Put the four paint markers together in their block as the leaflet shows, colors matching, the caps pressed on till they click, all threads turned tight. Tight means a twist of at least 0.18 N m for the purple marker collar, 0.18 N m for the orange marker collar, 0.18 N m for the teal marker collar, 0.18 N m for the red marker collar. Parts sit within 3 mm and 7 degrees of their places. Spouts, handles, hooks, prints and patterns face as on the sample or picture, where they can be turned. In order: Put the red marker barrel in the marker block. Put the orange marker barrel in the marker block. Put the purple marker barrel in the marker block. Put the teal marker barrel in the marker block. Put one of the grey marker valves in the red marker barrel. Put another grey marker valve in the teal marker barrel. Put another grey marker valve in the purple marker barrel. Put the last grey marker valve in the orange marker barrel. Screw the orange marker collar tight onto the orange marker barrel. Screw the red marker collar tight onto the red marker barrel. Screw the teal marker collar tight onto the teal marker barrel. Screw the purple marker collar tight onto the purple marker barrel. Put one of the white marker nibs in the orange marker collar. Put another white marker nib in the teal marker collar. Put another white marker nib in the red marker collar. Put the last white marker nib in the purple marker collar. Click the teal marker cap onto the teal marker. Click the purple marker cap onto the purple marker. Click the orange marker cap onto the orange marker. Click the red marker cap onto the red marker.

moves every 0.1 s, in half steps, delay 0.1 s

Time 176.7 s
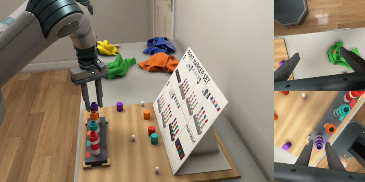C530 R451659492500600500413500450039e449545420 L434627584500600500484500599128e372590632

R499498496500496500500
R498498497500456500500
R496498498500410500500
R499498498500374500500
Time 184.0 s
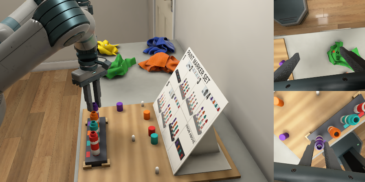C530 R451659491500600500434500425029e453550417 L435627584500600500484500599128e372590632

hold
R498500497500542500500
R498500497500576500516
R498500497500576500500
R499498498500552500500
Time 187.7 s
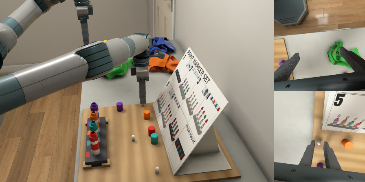C530 R498677528500600500506500400027e463592452 L435627584500600500484500599128e372590632

hold
hold
hold
R499498498500500500473
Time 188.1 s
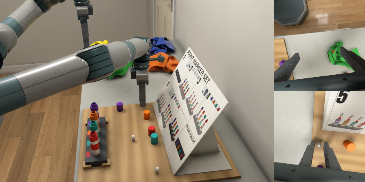C530 R498679528500600500506500400027e463593452 L435627584500600500484500599128e372590632

hold
hold
hold
R498494497
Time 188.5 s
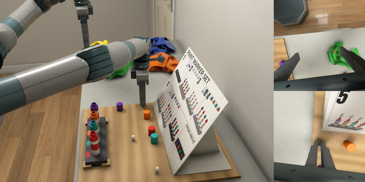C530 R498679528500600500506500400010e463593452 L435627585500600500484500599128e372590632

R494480492
R487462485
R470446465
R452438446
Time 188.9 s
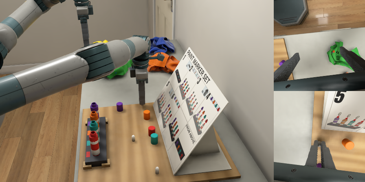C530 R497676527500600500506500400010e463591451 L435627585500600500484500599128e372590632

R437438425
R425438411e503420406
R418438406
R416438403
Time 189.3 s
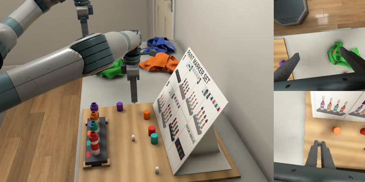C530 R486666515501600501506501400010e464576434 L435627584500600500484500599128e372590632

R415440401
R415442401
R414444400
R414446400
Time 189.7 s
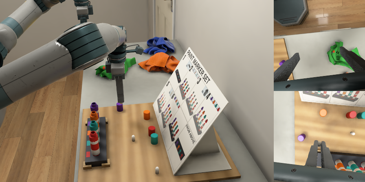C530 R473657500501600501506501400010e462565418 L435627584500600500484500599128e372590632

R412446401
R413448402
R417456407
R427468417
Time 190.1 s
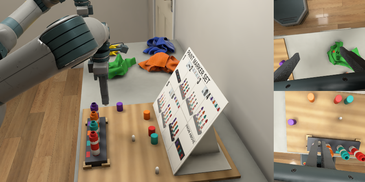C530 R460649485501600501506501400010e457557403 L434627584500600500484500599128e372590632

R445488436
R465506459
R482512479
hold
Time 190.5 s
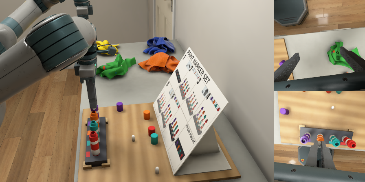C530 R453648477500600500506500400010e455555396 L434627584500600500484500599128e372590632

R496504495
hold
hold
hold
R498502497
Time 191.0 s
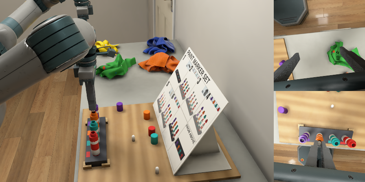C530 R453649477500600500506500400010e455555396 L435627584500600500484500599128e372590632

R498506497
R498510497
R499514498
R499516498e504504509
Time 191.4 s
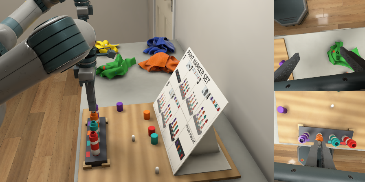C530 R453650477500600500506500400010e456556396 L435627584500600500484500599128e372590632

R499518498
R499518498
R498518497
R499516496
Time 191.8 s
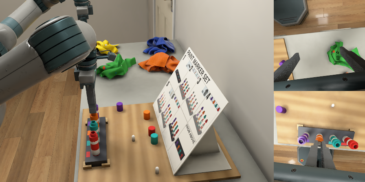C530 R453653477500600500506500400010e456556396 L434627584500600500484500599128e372590632

hold
hold
R499508498
hold
hold
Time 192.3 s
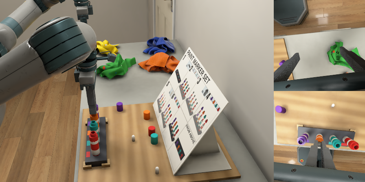C530 R453653477500600500506500400010e456557396 L434627584500600500484500599128e372590632

R498504497
R498502497500500500517
R498500497
hold
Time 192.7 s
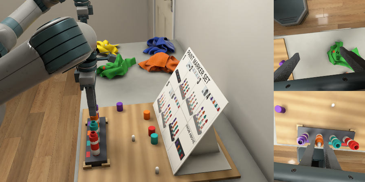C530 R453654477500600500506500400027e456557397 L435628584500600500484500599128e372590632

hold
R499494498500498500500
R500480497500488500500
R505462496500474500500
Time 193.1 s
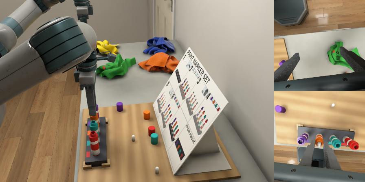C530 R453653477500600500507500400027e456557397 L434627584500600500484500599128e372590632

R522448493502464499500
R544448490502458499500
R570480483500456500500
R589516479500456500500
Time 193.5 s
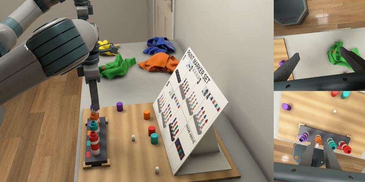C530 R457646476500600500525500403027e456557394 L434627584500600500484500599128e372590632

R597552476500456500500
R597570476500456500500
R594580476499456498500e531572492
R591584478500456497500e530572500
